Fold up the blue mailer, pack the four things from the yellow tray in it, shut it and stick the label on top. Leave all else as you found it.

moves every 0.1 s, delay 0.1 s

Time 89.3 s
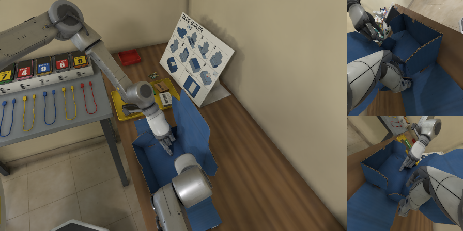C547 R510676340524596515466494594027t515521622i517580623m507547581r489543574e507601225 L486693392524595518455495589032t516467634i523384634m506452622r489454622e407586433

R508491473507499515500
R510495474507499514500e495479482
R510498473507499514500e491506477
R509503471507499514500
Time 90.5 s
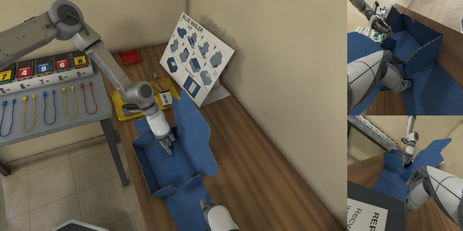C547 R522691311490594532470466589027t515521622i517580623m507547581r489543571e497614207 L486693392524595518455495589032t516467634i523385634m506452622r489454622e407586433

hold
hold
hold
R500502501
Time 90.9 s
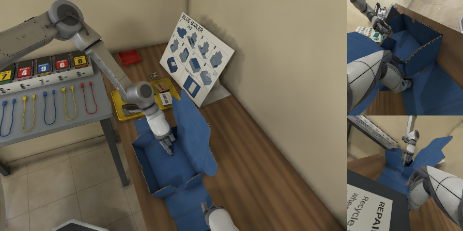C547 R522692311491594532470467589027t515521622i517580623m507547581r489543571e498613207 L486693392524595518455495589032t516467634i523385634m506452622r489454622e407586433

R500508501
R500514501
R499511503
R498505505
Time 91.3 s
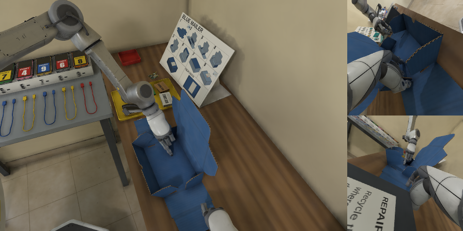C547 R523695311490594532470467589027t515521622i517580623m507547581r489543571e497616208 L486693392524595518455495589032t516467634i523385634m506452622r489454622e407586433

R495502510
R493502514
R495502512
R497501506
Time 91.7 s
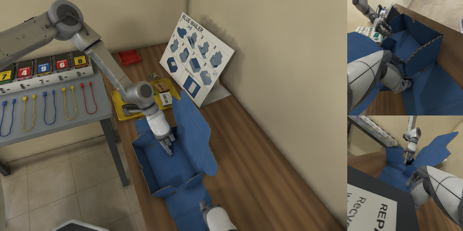C547 R521695314491595531470467590029t514518622i517580623m507547581r489543571e498616210 L486693392524595518455495589032t516467634i523385634m506452623r489454622e407586433

R498497504t501504500
R499492504t501506500
R499487505t501507500
R498485505t501508500
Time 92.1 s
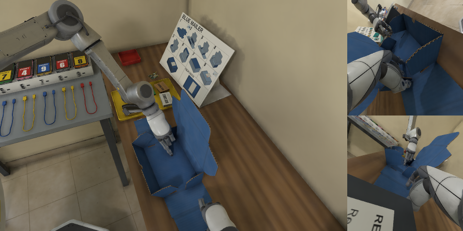C547 R521693315491594531470467590031t514516623i517580623m507547581r489543571e498614210 L486693392524595518455495589032t516467634i523385634m506452622r489454622e407586433

R497482506t502510499e504489502
R497480508t502511499e504487502
R495478510t502512498e504487502
R496479509t502512498e503489501
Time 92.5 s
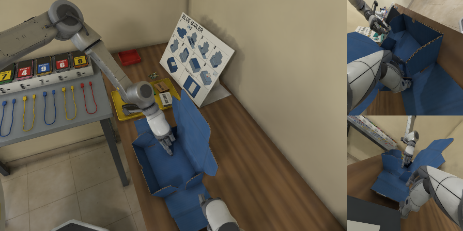C547 R520686316491594532470467590031t514517623i517580623m507547581r489543571e500608209 L486693392524595518455495589032t516467634i523385634m506452623r489454622e407586433

R500489501t502511498e500496498
R505503490t502509499e496505494
R508516485t500501500e495512495
R507523485t499494501e496516499
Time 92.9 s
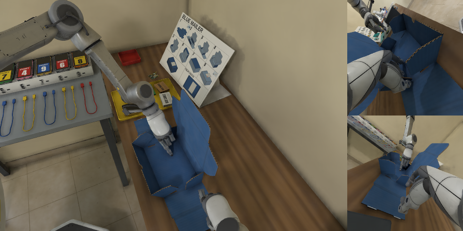C547 R521683314491594532470467589019t516528621i517580623m507547581r489543571e499609207 L486693392524595518455495589032t516467634i523385634m506452623r489454622e407586433

R504526491t499493501e496518501
R501525496e498517505
R500518500
R499510502
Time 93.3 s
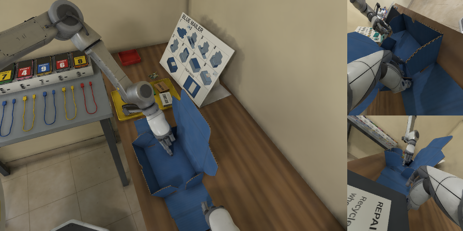C547 R523694311490594532470466589026t515522622i517580623m507547581r489543571e497615208 L486693392524595518455495589032t516467634i523385634m506452623r489454622e407586433

R498504504
R497502507
R495501513500500500500
R493500517t500499500
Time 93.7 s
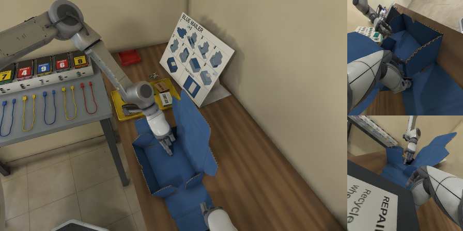C547 R522695313490594532470467589026t515522622i517580623m507547581r489543571e498616210 L486693392524595518455495589032t516467634i523385634m506452623r489454622e407586433

R493498515
R494496513t501505501
R492488513t502510500
R489479514t503515500e505486502
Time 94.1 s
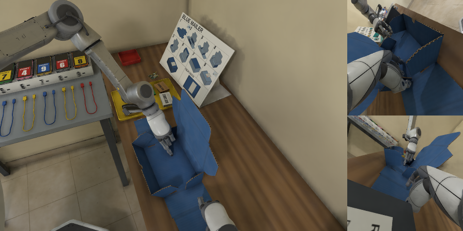C547 R520694316491595531470467590039t513508623i517580623m507547581r489543571e499614211 L486693392524595518455495589032t516466634i523385634m506452623r489454622e407586433

R486474517t504520499e506482503
R484474519t505526498e506484505
R484476521t505530497e505486505
R486480519t503516497e505488507
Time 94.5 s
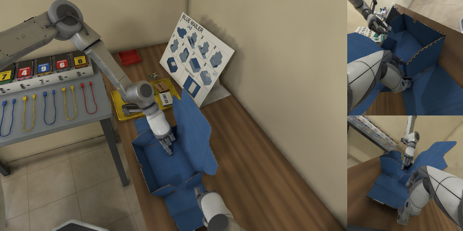C547 R516684321491595531470468590034t513513623i517580623m507547581r489543571e501607212 L486693392524595518455495589031t516466634i524387635m506452623r489455622e407587434

R489482514t500497500
R490485511t499491501
R494491507
hold
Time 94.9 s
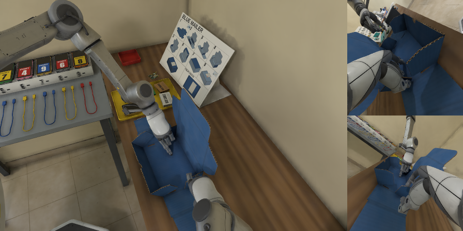C547 R511676328490594532470467589024t515523622i517580623m507547581r489543571e503601215 L486693392524595518455495589031t516466634i524386634m506452623r489454622e407586434

R500500501
hold
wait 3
R501501500
hold
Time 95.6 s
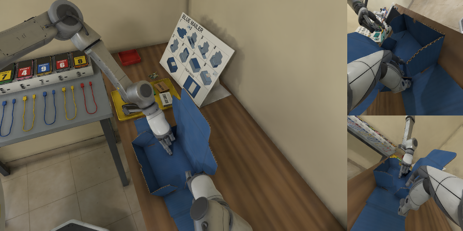C547 R511676328490594532470467589026t515522622i517580623m507547581r489543571e503601215 L486693392524595518455495589031t516466634i524387634m506452623r489454622e407586434

hold
R500500501
hold
R502501498
R510505487 L498519501
R519511475 L498521501
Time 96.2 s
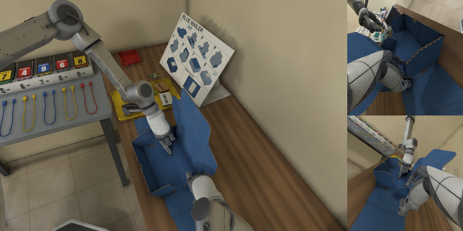C547 R512677326490594532470467589026t515522622i517580623m507547581r489543571e502603213 L486693392524595517455495589031t516466634i523387634m506452623r489454622e407587434

R523522469e491517486
R521531470 L498521501
R517536476
R511535482
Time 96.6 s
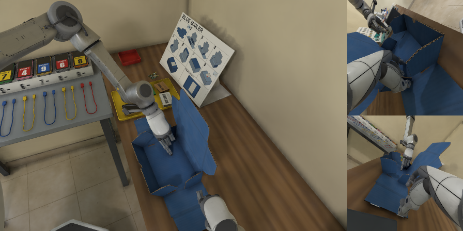C547 R520688314490594532470466589026t515522622i517580623m507547581r489543571e498611208 L486693392525595517455496589031t516466634i523387634m506452623r489454622e406588434

R506526490
R502516498
R500509503
R497505506t500499501
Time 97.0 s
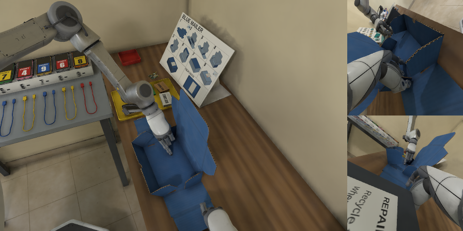C547 R522695311490594532470467589026t515522622i517580623m507547581r489543571e497616209 L486693392525595517455496589031t516466634i523387634m506452623r489454622e406588434

R494502512e504499507
R492502516
R494502513t500499501
hold
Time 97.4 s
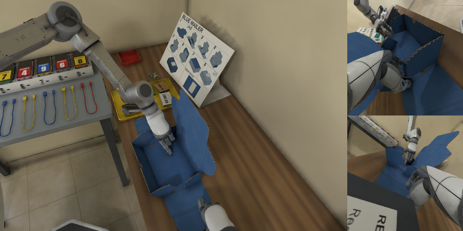C547 R520695315491595531470468590031t514516622i517580623m507547581r489543571e499615211 L486693392525595517455496589031t516466634i523387635m506452623r489455622e406588434

R498499505t501505501
R498495505t501507501
R498491505t501508501
R498489505t502510500
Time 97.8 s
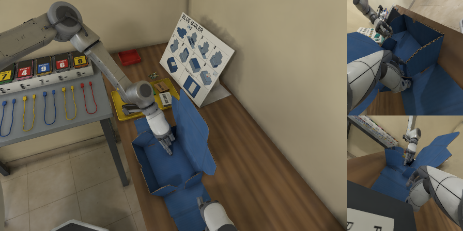C547 R520693316491594531470467590033t514514623i517580623m507547581r489543571e499614211 L486693392525595516455496589031t516466634i523387635m506452623r489455622e406588434

R498488507t502512499
R497487508t502513498
R497486510t503515498
R496487512t503515498
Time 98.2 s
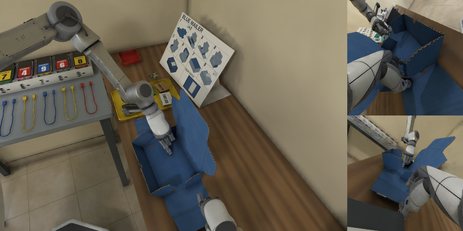C547 R519688317491594531470467590032t514516623i517580623m507547581r489543571e500611210 L486693392525595517455496589031t516466634i523387635m506452623r489455622e406588434

R495487513t503515498e504490504
R495488512t503516498
R498493504
R502499495t502513499
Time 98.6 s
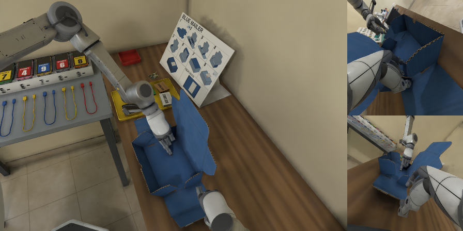C547 R519683319491594531470467590022t516525621i517580623m507547581r489543571e501607211 L486693392525595517455496589031t516466634i523387634m506452623r489455622e406588434

R505507487
R507514483t501503500
R506519486t500500501
R504519490t500497500
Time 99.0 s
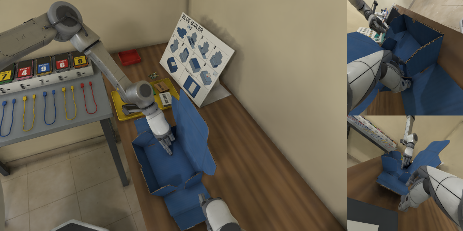C547 R521688313490594532470466589016t517531621i517580623m507547581r489543571e498611208 L486693392525595517455496589031t516466634i523387634m506452623r489454622e406588434

R502511495t499493501
Rt499491500
R501501501t499493501
R501501501
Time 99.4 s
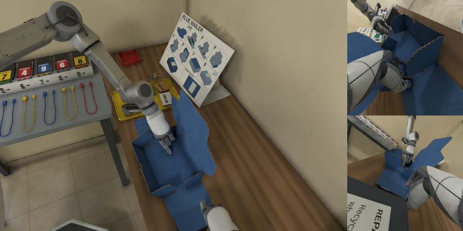C547 R521690312490594532470466589025t515523622i517580623m507547581r489543571e498613207 L486693392525595517455496589031t516466634i523387634m506452623r489454622e406588434

hold
Rt500499500
R500501501
R500507500
R500513500e500505503
R500513502
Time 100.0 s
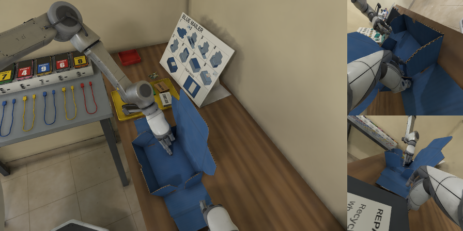C547 R521692311490594532470467589026t515521622i517580623m507547581r489543571e498614208 L486693392525595517455496589031t516466634i523387634m506452623r489454622e406588434

R500508505
R498505508500501500500
R496502512
R495500513
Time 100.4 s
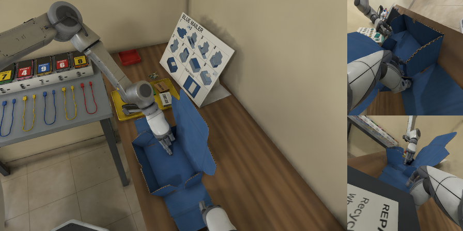C547 R521695314490594532471467590026t515521622i517580623m507547581r489543571e498616210 L486693392525595517455496589031t516466634i523387634m506452623r489454622e406588434

R495499512
R497493508
R498485505
R498476505e504482499
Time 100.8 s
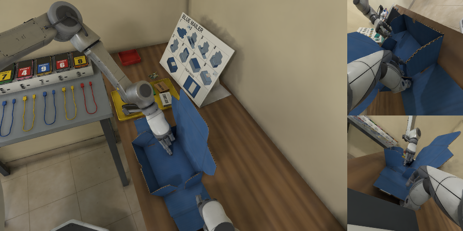C547 R519693318491594532471467590027t515521622i517580623m507547581r489543571e499614211 L486693392525595517455496589031t516466634i523387634m506452623r489454622e406588434

R496470509e505478500
R492466515e506476502
R488464522e508475508
R484465529e510475515
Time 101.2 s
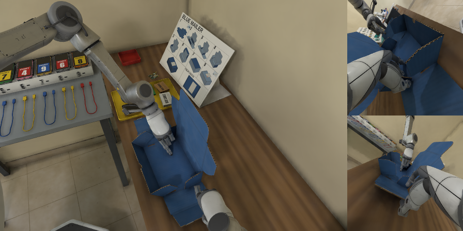C547 R516680322491594532471467590027t515520622i517580623m507547581r489543571e502603212 L486693392525595517455496589031t516466634i523387634m506452623r489454622e406588434

R481470535t500502500e511475520
R479478539e512480528
R481484540e512481533
R484493536e510487532
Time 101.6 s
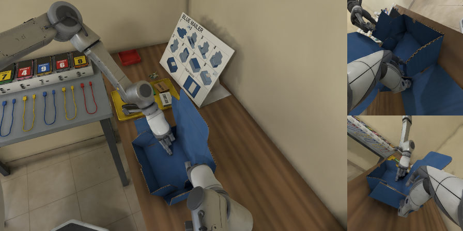C547 R508668337491594532471467590027t515520622i517580623m507547581r489543571e507594223 L486693392525595517455496589031t516466634i523387634m506452623r489455622e406588434

R488499530e508490528
R493501517t500502499e504496517
R499501503e501499502
R509500483e495507482
